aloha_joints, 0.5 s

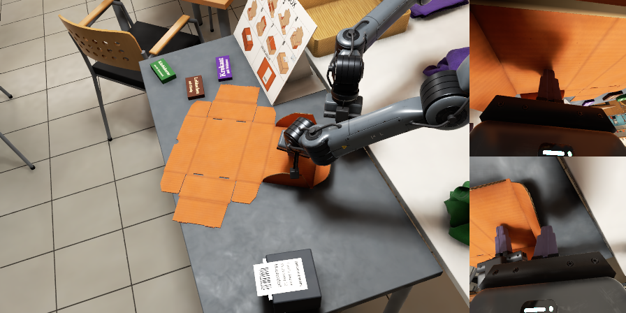R joints 2 2 -35 86 -37 -73 2, 348 34 87, 8 21 -98, -94 34 0, 0. L joints 23 -2 -16 42 -45 -45 -62, 479 12 22, 3 -46 -89, 90 -37 22, 0. Torso joints 600. Base. Camera 617 807 1052, 2 -62 -79, -99 11 -11
[0.407, -0.036, -0.278, 0.725, -0.783, -0.782, -1.075, 0.00, 0.036, 0.043, -0.617, 1.508, -0.646, -1.268, 0.043, 0.00, 0.600, 0.000, 0.000, 0.000]

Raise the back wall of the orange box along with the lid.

[0.317, -0.064, -0.132, 1.096, -1.081, -1.059, -0.817, 0.00, 0.005, 0.040, -0.619, 1.563, -0.657, -1.307, 0.057, 0.00, 0.601, 0.000, 0.000, 0.000]
